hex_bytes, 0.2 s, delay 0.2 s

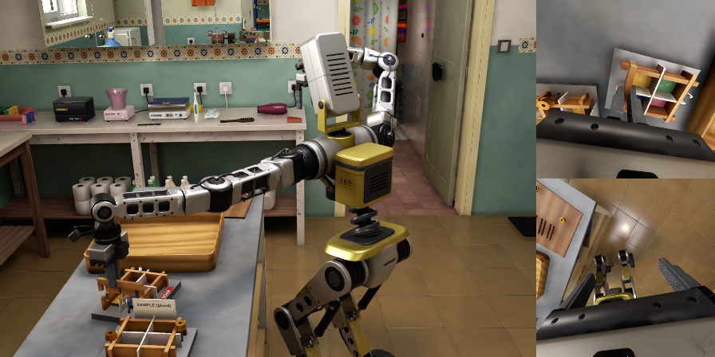R 151 467 2060, 0 100 0, 75 0 66, 110. L -418 730 1217, 0 100 1, 27 -1 96, 8. Base. Camera 831, -1 35 94, 100 3 0

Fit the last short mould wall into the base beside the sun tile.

8008008008008008000008007FF81B800800800F1D800800800
